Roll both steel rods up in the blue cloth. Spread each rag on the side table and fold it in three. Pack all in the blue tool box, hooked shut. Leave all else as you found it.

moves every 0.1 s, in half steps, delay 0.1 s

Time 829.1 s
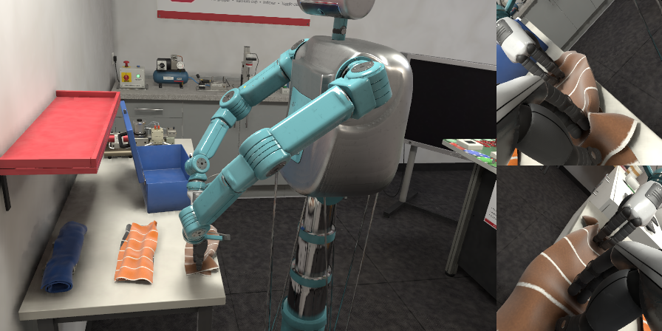C522 R469691561500600501509501400028t515520625i521563626m504562626e492599633 L473691519500600500510500401023t515476625i521437626m504438626e513588477

R502506495i500493499m500494500 L502508505i500508499m500507499
R503508493i500495500 L502506505i500508499m500506499
R502508495i500495500m500495500 L502506505m500505500
R502506495t501504499i500495500m500494500 L500508504i500507499m500505500
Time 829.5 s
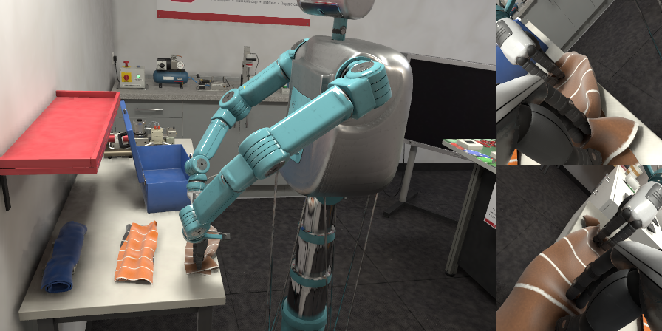C522 R469691560500600501509501400021t514519625i521556625m504555626e491599632 L473691520500600500510500401018t514478625i521444626m504445625e513588478

R502506495i500494500 L500508504i500506499m500505500
R502506495i500494499m500495500 L500506504i500506499m500505500
R502506496t501507499i500498499m500499499 L500506504t501492499i500502499m500501500
R501506498t501511499i499497499m500498499 L501508503t501487498i499504499m501502499
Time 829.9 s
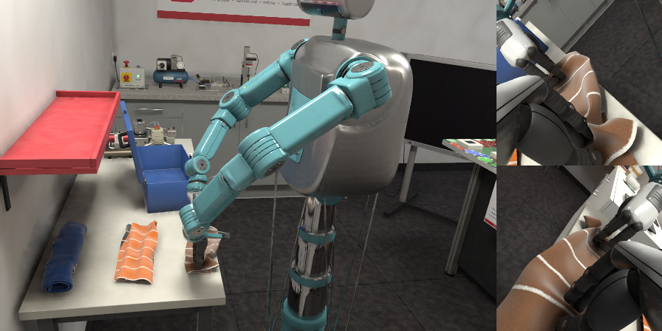C522 R469691559500600501509501400015t515520625i521550626m504550626e491599631 L473691521500600500510500401013t514478625i521450625m504450625e512588479

Rt501515498i499496498m500498499 Lt501482497i499505498m501503498
Rt501515498i499495498m500497499 Lt501483496i499505498
R503506499t501512498i500494498m501496499 Lt501487497
Rt501509498 Lm500503499
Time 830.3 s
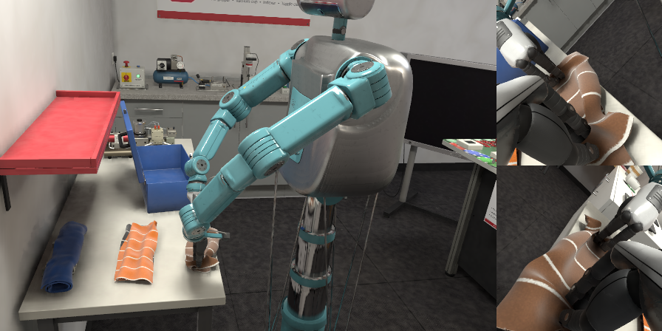C522 R469692559500600501509501400002t515530624i520547624m504547624e492600631 L473691521500600500510500401003t515470624i521453624m504451625e512588479

Ri500494498m500497499
Rt501510498i499493497m500497499 L502506501t502488497m500504499
hold
R502506501t501512497i499492497m500497499 Lt502486496i500507497
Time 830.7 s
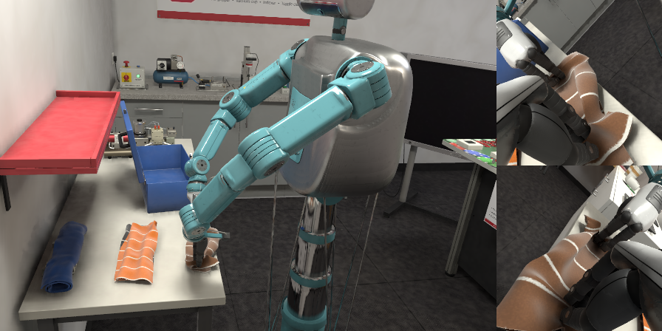C522 R469692559500600501509501400000t515531624i521546624m504546625e492600631 L473691522500600500510500401002t515470624i520454624m504452625e512588479

Rt502518494i498488494m500495497 Lt502479494i499511495m500506497
Rt502520494i498487494m501494497 Lt502478493i498512494m501507497
Rm501494497 Lt502477493
Lm501507497
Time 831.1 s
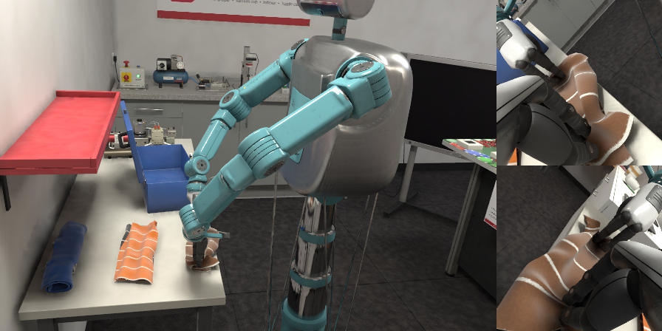C522 R469692559500600501509501400000t515531624i522545624m504546625e492600631 L473691522500600500510500401002t515470624i522454624m504453625e512588479

Rt502521493
Li496511495
hold
hold
Li499512494
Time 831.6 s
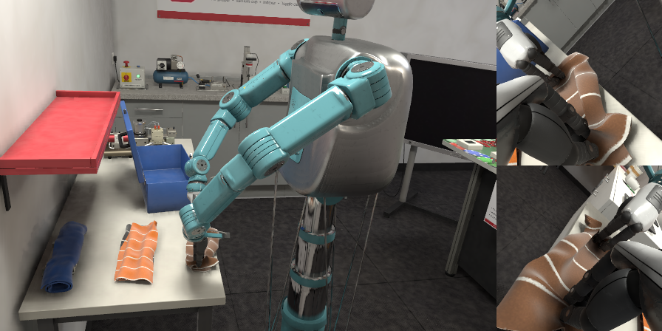C522 R469692559500600501509501400000t515531624i521546624m504545625e492600631 L473691522500600500510500401001t514470625i520454624m505453625e512588479

hold
R502504501 L500504500
R502500501 L500500500
R500494500500498500500 L503494499
R499484502 L503484499t503477493e501488483
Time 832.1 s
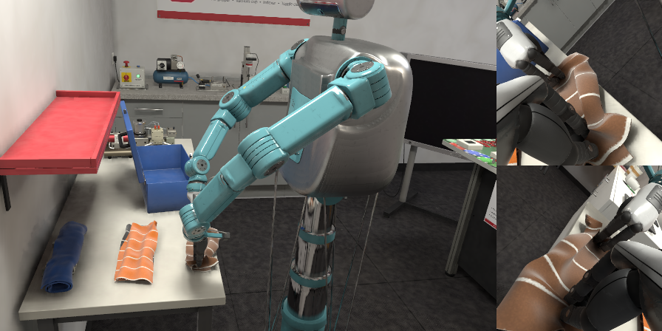C522 R470691559500600501509501400000t515532624i521546624m504546625e491600631 L473691522500600500510500401001t514469625i520453624m504453625e512588479

R497476501498498499500 L500476500500498500500m500507496e501482478
R498474499 L500472500
R498472499500498500500 L500472500
R497470501500498500500 L500472500
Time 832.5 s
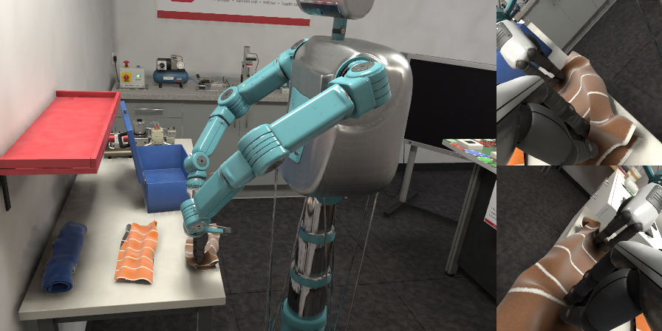C522 R469687559500600500510500401000t515532624i521546624m504546625e490597634 L473687522500600500511500401001t514469625i521452625m503453625e512584475

R499472502500498500500 L500474500
R500476500500498500500 L500478500500498500500
R500484500500498500500 L502482501
R498488499 L500486500
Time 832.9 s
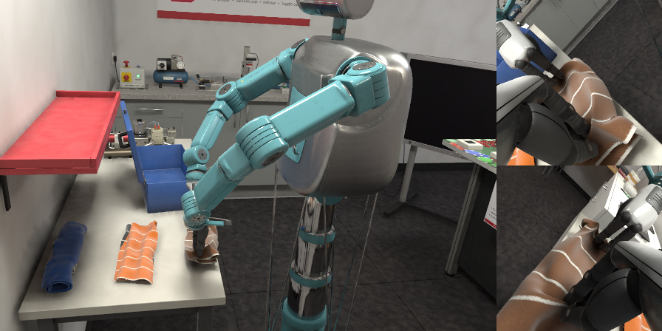C522 R469681559500600500512500401000t515532624i521546624m504546625e488593636 L473681522500600500511500401001t514468625i521452625m503453625e511579472

R498492499
hold
hold
hold
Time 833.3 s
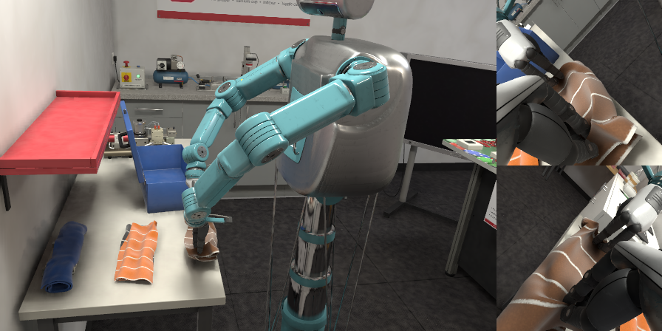C522 R469680559500600500512500401000t515532624i521546624m504546625e487592637 L474680522500600500512500401001t514468625i521452625m503453625e510577471

hold
L500498500
R503502499
L500500500
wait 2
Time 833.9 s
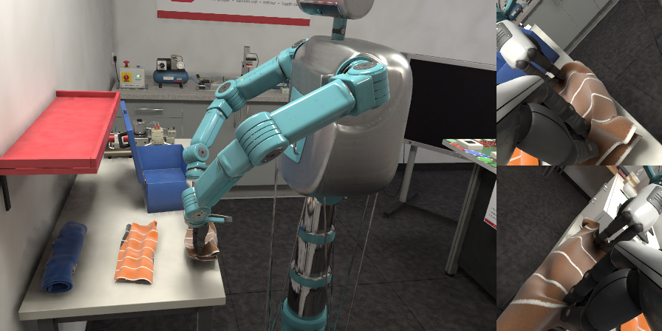C522 R469680559500600500512500401000t515532624i521545624m504546625e487593637 L474680522500600500512500401001t514468625i521452625m503453625e510577471

hold
hold
hold
hold
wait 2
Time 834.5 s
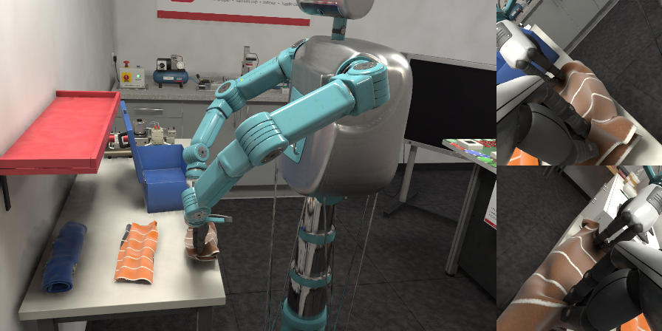C522 R469680559500600500512500401000t515532624i521545624m504546625e487593637 L474680522500600500512500401001t514468625i521452625m503453625e510577471

hold
hold
hold
hold
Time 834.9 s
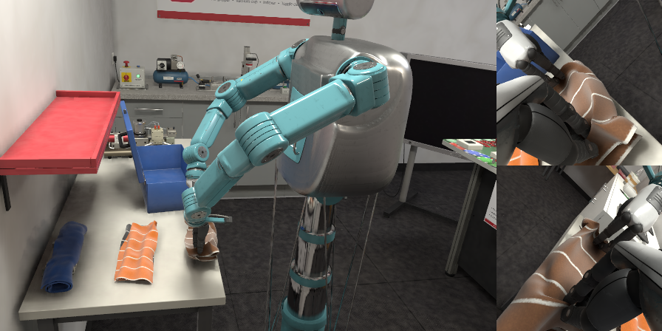C522 R469680559500600500512500401000t515532624i521545624m504545625e487593637 L474680522500600500512500401001t514468625i521452625m503453625e510577471

hold
hold
hold
hold
hold
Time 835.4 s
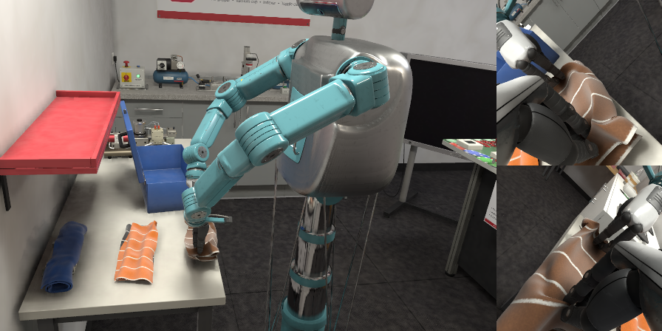C522 R469680559500600500512500401000t515532624i521545624m504545625e487593637 L474680522500600500512500401001t514468625i521452625m503453625e510577471

hold
R500504500 L500504500
R500508500 L500508500
R500514500 L500514500
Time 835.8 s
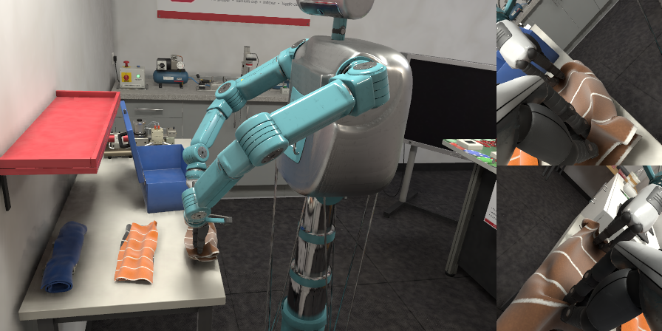C522 R469680558500600500512500401000t515532624i521545624m504545625e487593637 L474680522500600500512500401001t514468625i521452625m503453625e510577471

R497520501 L500520500
R497524501498502499500 L498524499500502500500
R500526500 L497526501
R498526499 L497526501
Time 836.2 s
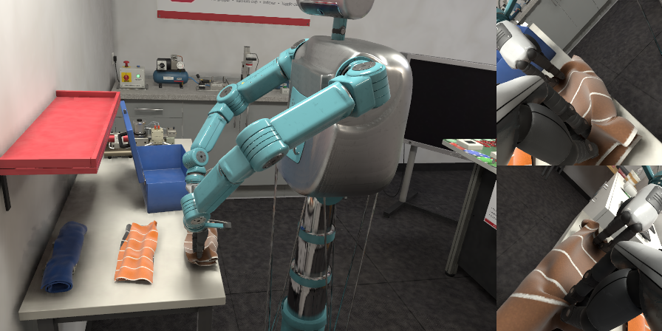C522 R469685559501600499511499401000t515532624i521545624m504545625e489596635 L473684522500600500511500401001t514468625i521452625m503453625e511581473

R498526499500502500500 L498526499
R497522501 L498522499
R500518500 L500518500
R500512500 L498512499
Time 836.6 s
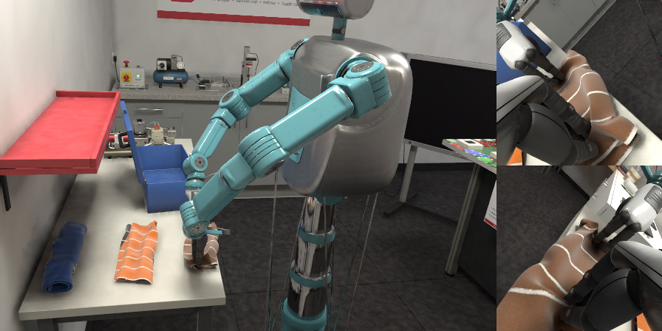C522 R468690558501600499510499401000t515532624i521545624m504545625e492599632 L473689522500600500511500401001t514468625i521452625m503453625e512586476

R500508500499502502500 L500510500502502501500
R500504500
L500502500500500500500
hold
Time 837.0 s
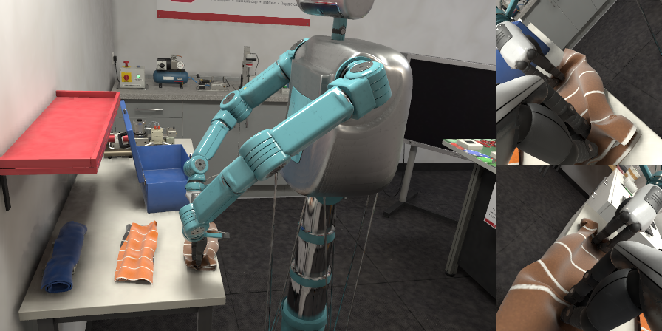C522 R468691558500600499509499400000t515532624i521545624m504545625e493601632 L473691522500600501510501401001t514468625i521452625m503453625e513589478

hold
R499500508i498489495m501496497 L501502494i499513494
R498500514t502512496i499498499m500504499 L502502486t502486495i500504498m501499499
R498500519t501498499i500518503m500518501 L502500481t501501498i501486501m500483501
R498500519t500487500i500525502m499529502 L503500479t501513500i502479501m500477501
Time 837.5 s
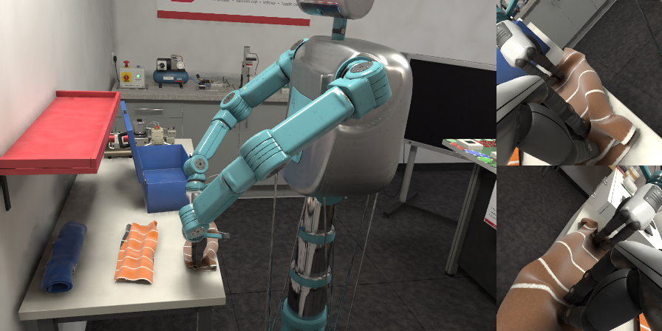C522 R468691560500600499509499400000t515532624i522546624m505546625e493601633 L473691521500600501510501401001t514468625i519451625m503452625e513589477

R498502519t500484501i500527500m500523501e496494509 L502502481t500517501i500478500m501476500
R498500514m500515500e497494507 L502500486t500514501i500482499
Ri500509499 Lt500506500i500491499
Rt500498500i500502500 L499500497i500496500
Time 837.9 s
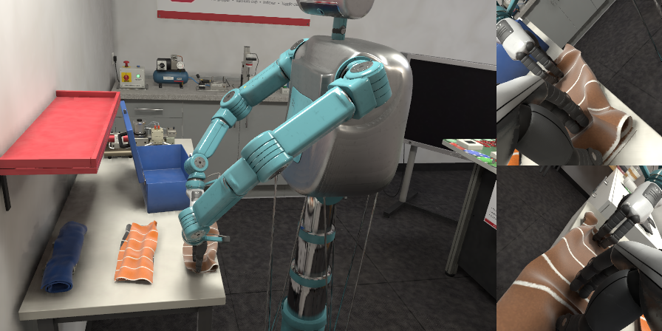C522 R468691563500600499510499400035t515521624i521571626m504572626e492599635 L473691517500600501510501401034t515478624i521431626m503429626e514589475

hold
hold
Li500501500
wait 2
R502492501 L502492501
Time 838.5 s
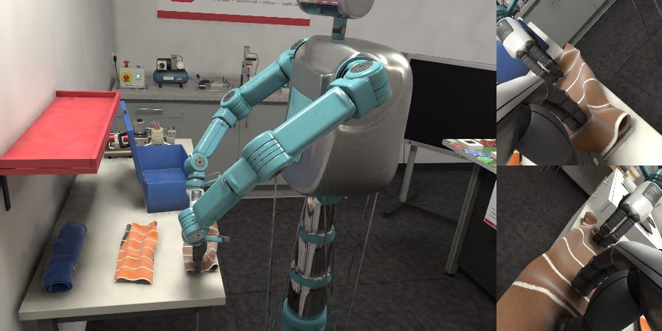C522 R468691564500600499509499400043t515518624i521575626m504575626e493600636 L473691516500600501510501401042t515482624i521425625m504424626e514589475

R502484501 L502482501
R502474501 L502472501500498500500
R502464501503500499500 L502464501500496500500
R502456501 L502458501498496499500
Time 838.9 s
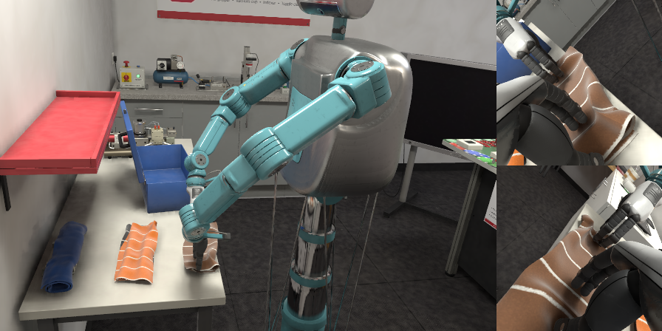C522 R468688564500600499509499400043t515518624i521575626m504575626e491597638 L473688517500600501511501401042t515482624i521425625m504424626e514585473

R502454501 L503456499498496499500
R502460501 L502460501500496500500
R502466501 L502466501500496500500
R502476501 L502476501
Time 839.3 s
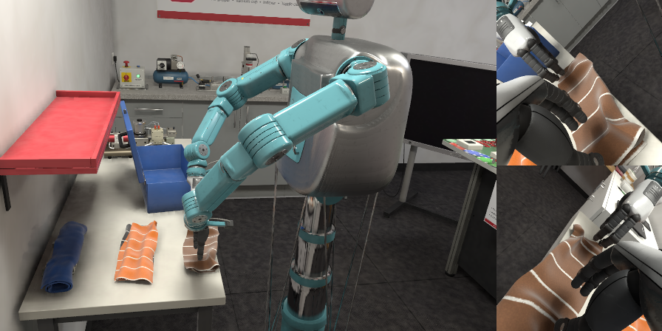C522 R468679564500600500509500400043t515518624i521575626m504575626e488591642 L474679517500600500514500401042t515482624i521425625m504424626e512576467

R500484500e490484502 L502484501
Re492490499
hold
hold
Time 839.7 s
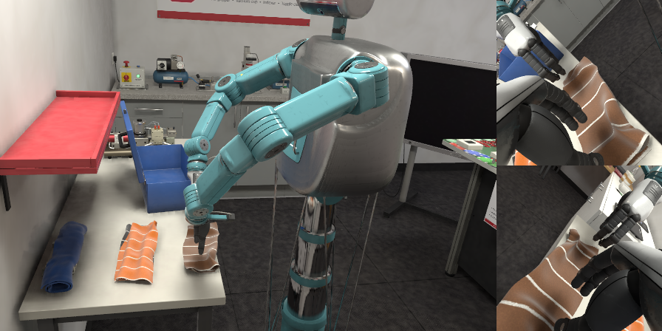C522 R469675564500600500509500400043t515518624i521575626m504575626e486588643 L474675517500600500515500401042t515482624i521425625m504424626e512572466

hold
Re493492495
Re483476488
Re476466481
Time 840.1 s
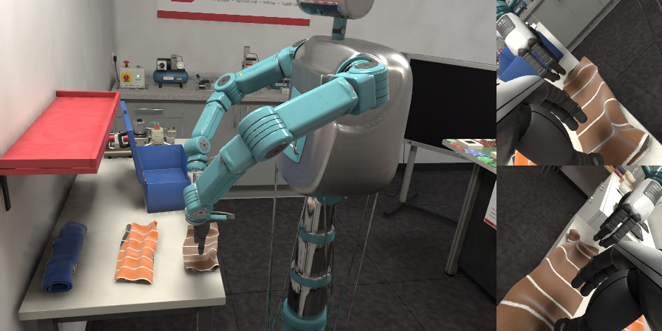C522 R469675564500600500509500400043t515518624i521575626m504575626e486587643 L474675517500600500515500401042t515482624i521425625m504424626e512572466

Re477464479
Re479466478
Re482470477
Re484474478
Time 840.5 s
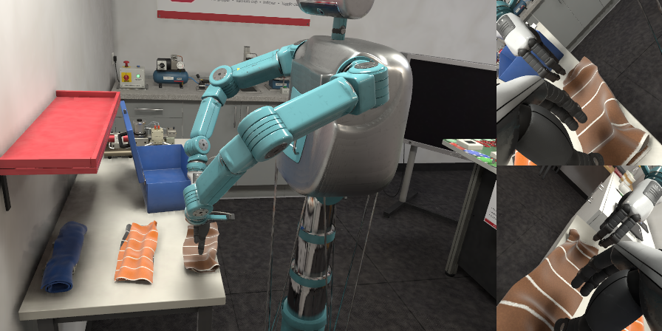C522 R469675564500600500509500400043t515518624i521575626m504575626e481580639 L474675517500600500515500401042t515482624i521425625m504424626e512572466

Re487476479
Re489480480
R500498500t500497500i500504500m500504500 L500498500500498500500t500504500i500496500m500496500
R504498502498504499500 L502498501502494501500
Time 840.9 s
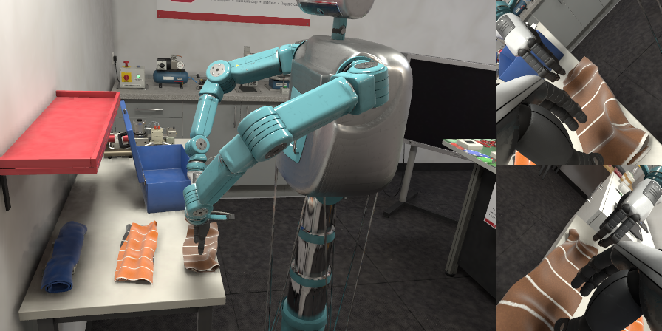C522 R469675564500600500509500400043t515518624i521575626m504576626e478575634 L474675517500600500515500401043t515482624i521425625m504424626e512572466

R505494504496510500500t500497500 L504494500504488502500t500503500
R507492505493518501500 L508492501507482503500
R507492503493522501500 L508490501509476504500
R509492504491524500500 L510492502509472504500
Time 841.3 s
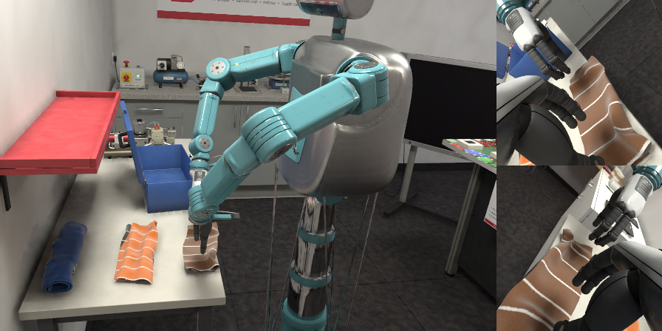C522 R470674564500600496500496400049t515515624i521579626m504579626e478573636 L475674517498600503525504403050t515485624i521421625m504420626e514572463

R509490504490526502500 L512492503511472505500
R511490505488526501500 L514492504511470505500
R509490504488526501500e504502517 L512490503511470505500
R510492507490528502500e506506522 L512490503511470505500
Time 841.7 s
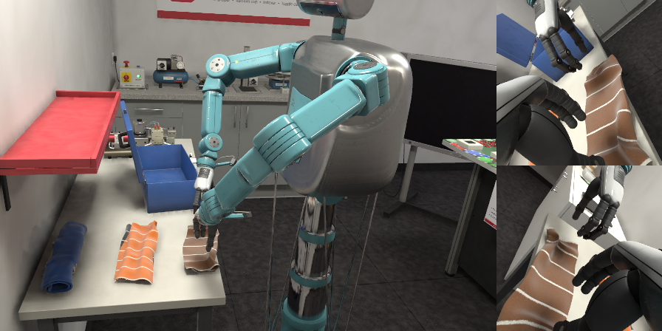C522 R471672565497599489482488402050t515515624i521579626m504579626e477570637 L477672518493599510545512411050t515485624i521421625m504420626e520574456

R510492507490528502500e506508520 L512492503511472505500
R511494505488526501500e508512517 L514494504511472505500
R511494505488526503500e510516517 L511494505510470507500
R512494503488524508500e514524522 L513494506509472510500
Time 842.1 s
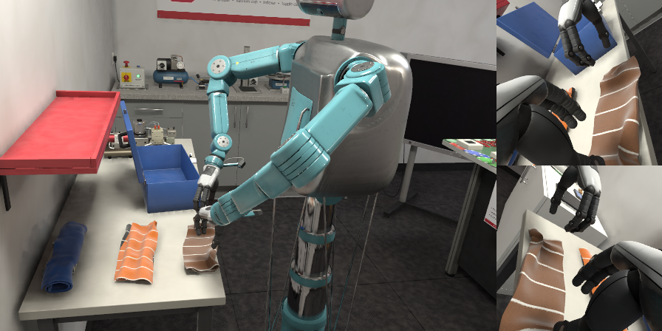C522 R473670566493598482463481409050t515515624i521579626m504579626e478572642 L480670519487598515562520424050t515485624i521421625m504420626e529579450

R512494503489524510500e521534531 L513494506508472512500
R511494505489524510500e529542534 L514494504508472512500
R511496505489524510500e533548534 L514496504507472514500
R510496502489524510500e535550531 L513496506507472514500
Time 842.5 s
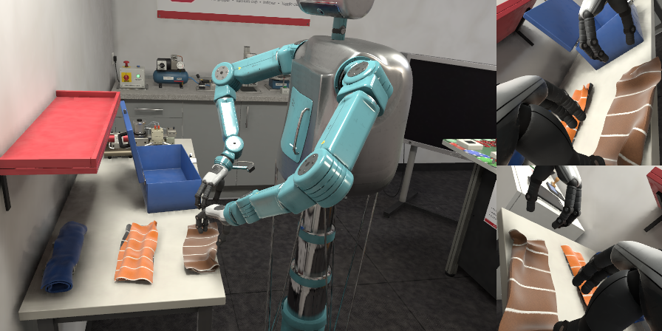C522 R475669566482596476449471419050t515515624i521579626m504579626e483578647 L482669520476596517574529440050t515485624i521421625m504420626e542588447

R510496502487524510500e538550528 L512496507509472515500
R509496504487524510500e539548521 L512496507509472515500
R512496503489524510500 L512496507507472514500
R512498503489524510500 L514496508507472514500
